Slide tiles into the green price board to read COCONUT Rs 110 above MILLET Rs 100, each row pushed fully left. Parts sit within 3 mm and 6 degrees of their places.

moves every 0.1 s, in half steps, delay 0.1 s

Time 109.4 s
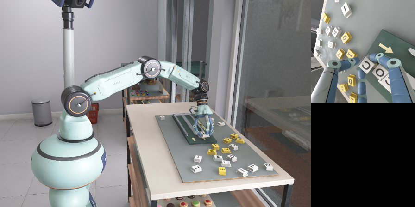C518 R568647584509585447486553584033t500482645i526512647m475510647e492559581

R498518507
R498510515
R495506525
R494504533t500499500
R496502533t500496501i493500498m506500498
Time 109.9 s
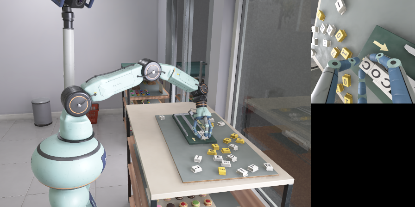C518 R567650589509585447486553584033t500482645i526512647m475510647e492562584

R497502524t500489502i499503499m500504499
R497498511t500486501i503505499m496506499
R499496503t500488501i504505500m495506500
R500496500t500494500i504503500m495504500
Rm498502500
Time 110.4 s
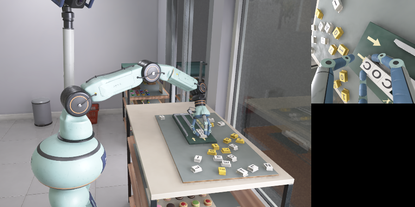C518 R567650592509585447486553584052t500466647i529517647m470517647e492564585

hold
hold
R500492500
R500480500
R501468497502502499500
R504462492503508501500i499500500
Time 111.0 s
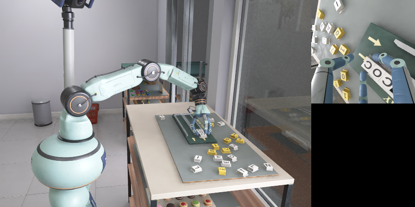C518 R567646592509585448487553584053t500466646i530517647m470517647e491561585

R512468473504522501500t500504499i495497499m505497499
R523482453508538498500t500503500i497498500m503498500
R534488428511558494500t500503500i496498499m504498499
R539490412514572491500t500499500i500500501m499500500
R530494401515580489500t500500501m500500501
